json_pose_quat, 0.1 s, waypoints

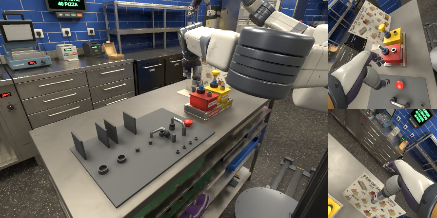R 623 -124 445, 0 0 -100, 100 0 0, 96, tips 15 -12 123, 21 106 124, 4 106 125, -13 107 122, -28 104 102. L 476 203 180, 0 0 -100, -33 95 0, 53, tips 15 -13 124, 24 -81 125, 6 -81 125, -10 -41 66, -21 -39 59. Base. Camera 199 843 421, 50 -74 -45, -83 -56 0
{"right": {"position": [0.623, -0.124, 0.445], "rotation": [0.000, -0.707, -0.707, 0.000], "gripper": 0.096, "thumb": [0.015, -0.012, 0.123], "index": [0.021, 0.106, 0.124], "middle": [0.004, 0.106, 0.125], "ring": [-0.013, 0.107, 0.122], "little": [-0.028, 0.104, 0.102]}, "left": {"position": [0.476, 0.203, 0.180], "rotation": [0.001, 0.165, -0.986, 0.000], "gripper": 0.053, "thumb": [0.015, -0.013, 0.124], "index": [0.024, -0.081, 0.125], "middle": [0.006, -0.081, 0.125], "ring": [-0.010, -0.041, 0.066], "little": [-0.021, -0.039, 0.059]}, "base": [0.000, 0.000, 0.000]}

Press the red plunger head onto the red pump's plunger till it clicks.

{"right": {"position": [0.623, -0.125, 0.445]}, "left": {"position": [0.480, 0.245, 0.096], "rotation": [0.005, 0.165, -0.986, 0.005], "gripper": 0.052, "thumb": [0.014, -0.013, 0.124], "ring": [-0.010, -0.040, 0.065]}}
